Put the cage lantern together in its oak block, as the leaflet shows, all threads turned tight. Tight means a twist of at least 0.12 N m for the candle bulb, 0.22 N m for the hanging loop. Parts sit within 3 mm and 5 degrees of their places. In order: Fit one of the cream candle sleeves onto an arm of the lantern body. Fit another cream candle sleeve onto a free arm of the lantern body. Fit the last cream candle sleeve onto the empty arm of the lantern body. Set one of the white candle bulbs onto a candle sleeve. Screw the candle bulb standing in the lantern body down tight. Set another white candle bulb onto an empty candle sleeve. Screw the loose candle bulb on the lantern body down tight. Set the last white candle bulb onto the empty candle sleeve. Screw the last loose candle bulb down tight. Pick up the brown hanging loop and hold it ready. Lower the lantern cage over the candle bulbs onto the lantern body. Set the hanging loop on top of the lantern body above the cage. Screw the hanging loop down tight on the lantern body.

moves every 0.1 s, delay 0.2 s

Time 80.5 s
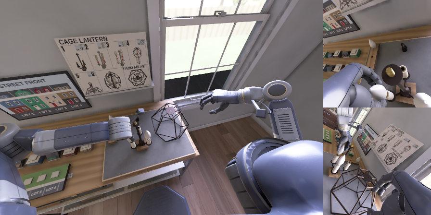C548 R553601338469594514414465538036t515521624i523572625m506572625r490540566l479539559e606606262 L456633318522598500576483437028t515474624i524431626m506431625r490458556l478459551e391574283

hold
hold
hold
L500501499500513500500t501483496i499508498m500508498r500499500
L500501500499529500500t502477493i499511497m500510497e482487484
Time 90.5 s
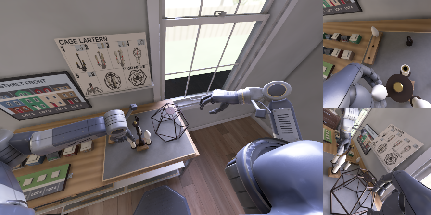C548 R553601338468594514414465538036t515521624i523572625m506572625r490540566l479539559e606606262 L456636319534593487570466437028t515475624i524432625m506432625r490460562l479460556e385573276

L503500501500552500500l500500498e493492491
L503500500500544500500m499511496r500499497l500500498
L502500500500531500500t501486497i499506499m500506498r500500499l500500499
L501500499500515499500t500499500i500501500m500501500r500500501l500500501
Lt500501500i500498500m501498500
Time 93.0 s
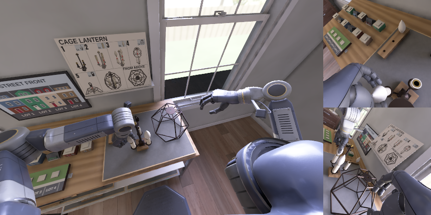C548 R553601338468594514414465538036t515521624i523572625m506572625r490540566l479539559e605606262 L456635318532593516594466507032t514477625i524431625m507430625r490460566l479461560e394580284

L498500501500523500500t501487497i499504499m500504499r500499498l500500499
L499500502500538500500t502478494i499507498m500507497r500500497l500500497e484487489
L499500502500550500500t502474492i499510497m500510496l501500497
L499499502500556500500r500500497e478483480
L500500502500557499500t501476493i498511497m499511496r500500497l501499497
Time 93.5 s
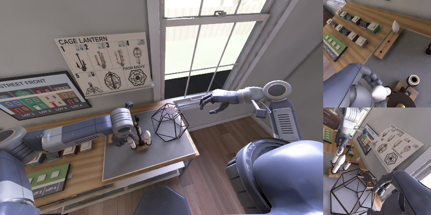C548 R553601338468594514414465538036t515521624i523572625m506572625r490540566l479539559e605606262 L456636318536593498585466460028t515475624i524433625m506432625r490460564l479461557e388576280

L501500502500557499500e485487482
L502499502500556500500r500500497
L502499501500551500500r500499497l500500498
L502500501500542499500e495496494
L501500500500529499500t500488497i500505498m500505498r500500499
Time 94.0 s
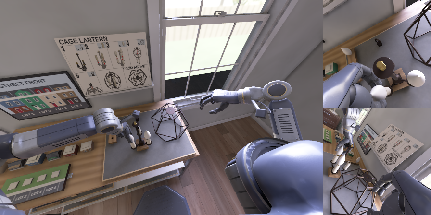C548 R553601338468594514414465538036t515521624i523572625m506572625r490540566l479539559e606606262 L456636319516593467510466407027t516475624i523433625m505432624r490460559l479460554e381570272

L499499499500514499500t499500500i501500500m500500501r500501502l500500501
L499500499t500502500i500499500m500499500
Lt500503500i499498500m500498500
L500500499500500500500t500503500i499496500m500496500
Lt500503500m500496500
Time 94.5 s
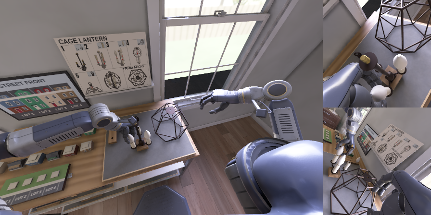C548 R553601338469594514414465538036t515521624i523572625m506572625r490540566l479539559e606606262 L456635319508593464484466407032t516478624i524431625m505431625r490461560l478460554e380569271

Lm500498500
L499499498500493500500t500502500i500498500m500499500r500500502l501500502
L498499498500482500500t499501500l500500502
L498500498500471500500m501499500r500500502
L498500497500461500500r500500502l500500502e504500506
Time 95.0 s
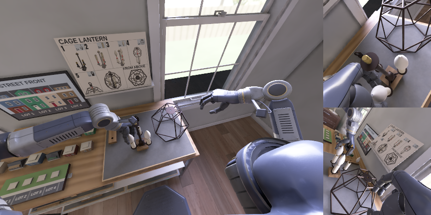C548 R553601338469594514414465538036t515521624i523572625m506572625r490540566l479539559e606606262 L456635319510593465491466406039t516481624i523427625m505427625r490461561l479460555e381569271

L497499497500455500500r500500502
L497499497500453500500m500499500r500500502
L498500496500453500500l500500502e513509515
L499500496501453501500r500499501e515507518
L500500496501453501500r500499501e518510519
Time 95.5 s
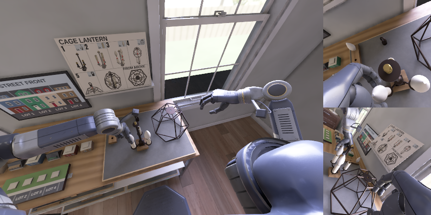C548 R553601338469594514414465538036t515521624i523572625m506572625r490540566l479539559e606606262 L456636318532593482559465427040t515481624i523426625m506426625r490461564l478460558e385572276

L500500496500453500500r500499501l501501501e519515517
L500500496500457499500t500495500i500504500m500504500e517516513
L500499497500464500500e514514510
L500499497500476500500t500495500i500504500m500504500
Lt500501500i500504500m500504500
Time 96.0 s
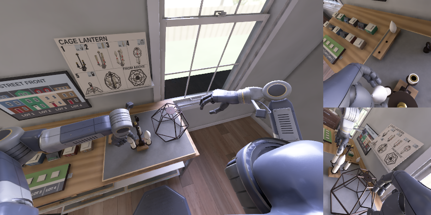C548 R553601338469594514414465538036t515521624i523572625m506572625r490540566l479539559e606606262 L456636318533593514594466501035t515478624i523429625m506428625r490460566l479461560e393580284

L498500500500506500500i500504500m500504500
L498500501500522500500i500504500m500504500e491490495
L499500501500537500500t501490498i500502499m500502499r500500499l500500499
L499500502500549500500t502481496i499505499m500505498r500500497l500500497e479482484
L500499503500556499500t502474493i499509497m500509496
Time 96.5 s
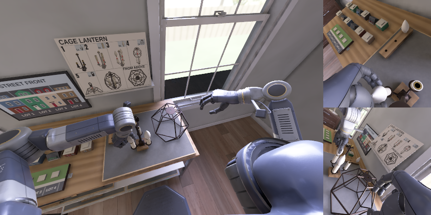C548 R553601338469594514414465538036t515521624i523572625m506572625r490540566l479539559e606606262 L455636318535593509593466488032t515480624i523433625m506433625r490460566l479461560e391578282

L500499503500558500500i499511497r500500497l501500497e481485480
L501500502500557500500i499513496m500511496r500500497l501499497
L502500501500556500500t501477493e487489485
L502500501500551499500i498512497r500500497l500500498
L502499501500543499500r500500497l500500498
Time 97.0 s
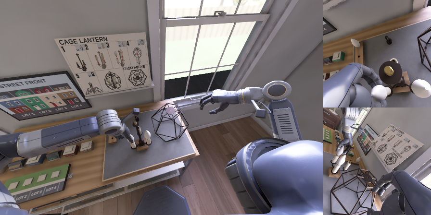C548 R554601338469594514414465538036t515521624i523572625m506572625r490540566l479539559e606606262 L456636319523593471528466410028t516476624i524433625m506433624r490460561l479460555e382570273

L502499500500531500500t500487497i499506498m500506498r500500499l500500499
L501500499500516500500t500499500i500501500m500501500r500500501l500500501e499497500
Lt500501500i500499500m500499500
Lt500502500i500497500m500497500
Lt500503500i500496500m500496500r500500501
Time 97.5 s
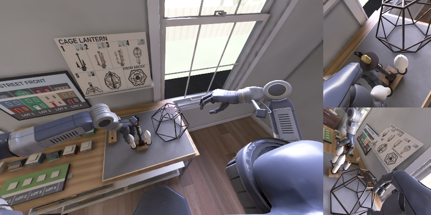C548 R554601338469594514414465538036t515521624i523572625m506572625r490540566l479539559e606606262 L456636319508593464484466407030t516477625i524432625m506433625r491460560l479460554e381568272

Lm500496500
Lm500497500
L499499499500495500500i500498500m500498500r500500502l500500502
L499499498500484500500i500498500m500498500r499499503l500500503
L498499498500471500500t499500500r499499503l500500504
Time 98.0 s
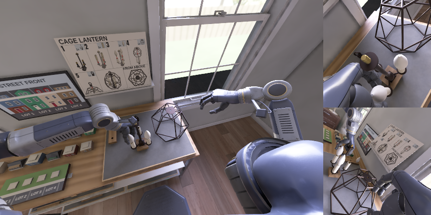C548 R553601338469594514414465538036t515521624i523572625m506572625r490540566l479539559e606606262 L456636319508593464485465407037t516480625i524428625m506427625r491460561l479460555e381568272

L497500497501461500500r500500502l500500502
L497500497501456500500r500500502l500500501e508504509
L498500496500453500500m500500501l501500501
L498499496500453500500e514507516
L499499496500453500500i500499500r500500501e515509517
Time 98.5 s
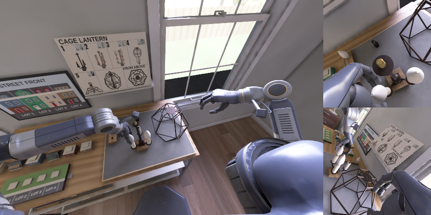C548 R553601338469594514414465538036t515521624i523572625m506572625r490540566l479539559e606606262 L456636318530593479551466421039t515481625i524426625m506426625r490459565l478461559e383571274

L499500496500453500500e517513517
L499500496500453500500e519514517
L500500496500456500500t500494500i500504500m500506500e518513515
L500499497500464500500e515512511
L500500497500475500500i500504501m500506500
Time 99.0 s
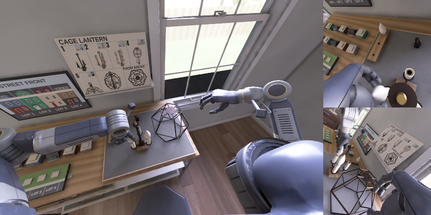C548 R553601338469594514414465538036t515521624i523572625m506572625r490540566l479539559e606606262 L456636318536593507592466481040t515480625i524426625m506426626r490459566l479461559e392578283

Lt501500500i500504501m500505500
L499500500500504500500i500505500m500501500
L498500501500521500500t502491498i499504499m500504498r500500499
L499500502500536500500t502481496i499506498m500508497r500500497l500500497e485487490
L499500502500548500500t501476493i499508497m499510496e482482486
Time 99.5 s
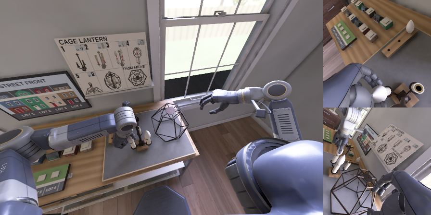C548 R553601338469594514414465538036t515521624i523572625m506572625r490540566l479539559e606606262 L456636318533593514594466502031t515478625i524432626m506432626r490459566l479461559e393579283

L500500503500554500500t500481495i499506498m500508497r500500497
L500500503500557499500t500482495r500500497l501500498e481485480
L501500502500558499500i499507498m500508497l501499498
L502500501500556500500t500481495i499508498m500509497r500500497l501499498e486490484
L502500501500552500500t500477493i499510497m499511496r500500497l500500498
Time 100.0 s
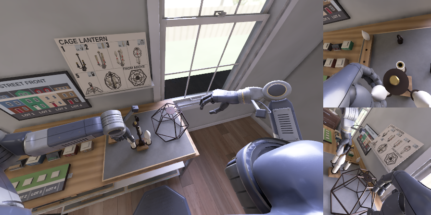C548 R553601338468594514414465538036t515521624i523572625m506572625r490540566l479539559e606606262 L456636319529593477548466419028t515475624i523432625m506432625r490460561l479460555e383571275

L502499501500544500500t500476493m499512496l500500498e496495495
L502499500500532499500t500485497i499506499m500507498r500500499l500500499
L500500499500517499500t500498500i500501500m501501500r500500501l500500501
Lt500501500i500498500m501499500
L500500498500501500500t500502500i500497500m500497500
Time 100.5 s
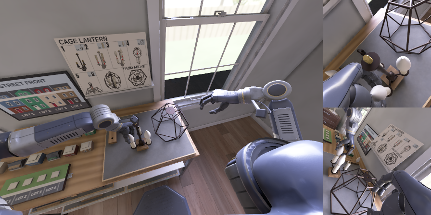C548 R553601338469594514414465538036t515521624i523572625m506572625r490540566l479539559e606606262 L456636319508593464486465407028t515476624i524432625m506432625r490460559l479460553e381569271

Lt500503500i500496500m500496500
Lt500503500i500496500m500496500
Li500498500
Li500499500m500498500r500500502l500500502
L499499499500493500500i500499500r500501503l500501504
